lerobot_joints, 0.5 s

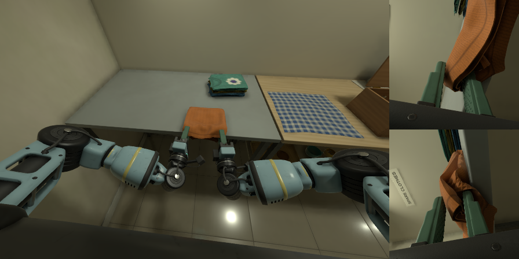R joints 100 24 -117 109 -33 -91 25, 563 -69 825, 99 11 3, 3 0 -100, 24. L joints 101 25 -117 108 -34 -91 26, 568 76 826, 99 -10 4, 4 -1 -100, 23. Torso joints 356. Base. Head 6 49. Camera 209 8 1254, 66 7 -75, 10 -99 0
{"right_j1.pos": 100.4, "right_j2.pos": 24.1, "right_j3.pos": -117.5, "right_j4.pos": 109.0, "right_j5.pos": -33.1, "right_j6.pos": -91.3, "right_j7.pos": 25.0, "right_grip.pos": 22, "left_j1.pos": 100.6, "left_j2.pos": 24.8, "left_j3.pos": -117.5, "left_j4.pos": 108.5, "left_j5.pos": -33.6, "left_j6.pos": -91.2, "left_j7.pos": 26.2, "left_grip.pos": 21, "t1.pos": 355.6, "forward.pos": 0.0, "left.pos": 0.0, "turn_left.pos": 0.0, "pan.pos": 5.7, "tilt.pos": 48.8}

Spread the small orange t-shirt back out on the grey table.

{"right_j1.pos": 100.5, "right_j2.pos": 24.7, "right_j3.pos": -116.4, "right_j4.pos": 109.5, "right_j5.pos": -29.9, "right_j6.pos": -89.3, "right_j7.pos": 24.7, "right_grip.pos": 8, "left_j1.pos": 101.1, "left_j2.pos": 25.2, "left_j3.pos": -116.9, "left_j4.pos": 109.3, "left_j5.pos": -29.8, "left_j6.pos": -89.4, "left_j7.pos": 25.8, "left_grip.pos": 8, "t1.pos": 356.0, "forward.pos": 0.2, "left.pos": 0.0, "turn_left.pos": 0.0, "pan.pos": 5.8, "tilt.pos": 48.8}
